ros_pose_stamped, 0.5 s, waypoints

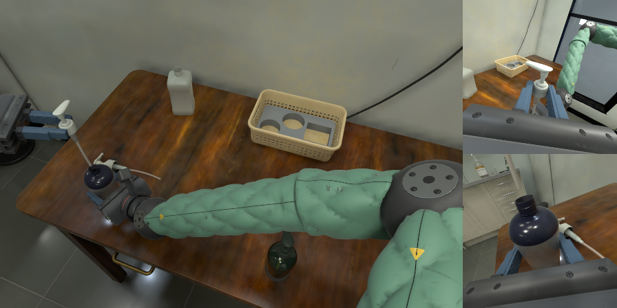R 480 422 59, 0 95 -31, 100 0 0, 63. L 476 430 278, 64 -75 -17, -76 -65 0, 26. Base. Camera 346 -75 722, 49 36 -79, 60 -80 0
right_pose: {position: {x: 0.4803, y: 0.4223, z: 0.0587}, orientation: {x: -0.573, y: -0.571, z: -0.415, w: 0.417}}
right_gripper: {position: 0.0625}
left_pose: {position: {x: 0.4761, y: 0.4295, z: 0.2778}, orientation: {x: 0.696, y: -0.321, z: 0.583, w: 0.271}}
left_gripper: {position: 0.0264}
base: {forward: 0.0000, left: 0.0000, turn_left: 0.000}

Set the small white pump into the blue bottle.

right_pose: {position: {x: 0.4802, y: 0.4224, z: 0.0583}, orientation: {x: -0.573, y: -0.571, z: -0.414, w: 0.417}}
right_gripper: {position: 0.0569}
left_pose: {position: {x: 0.4769, y: 0.4297, z: 0.2048}, orientation: {x: 0.694, y: -0.325, z: 0.584, w: 0.267}}
left_gripper: {position: 0.0183}
